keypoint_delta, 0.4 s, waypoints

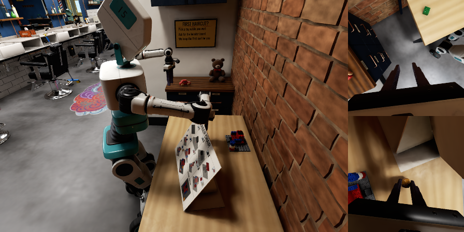R 147 739 957, -5 100 -9, -91 0 43, 30. L -59 600 1503, 0 100 0, -42 0 -91, 44. Base. Camera 819, -2 53 85, 100 5 0

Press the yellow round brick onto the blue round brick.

R636458443504501514514501479 L500500500 B500500500
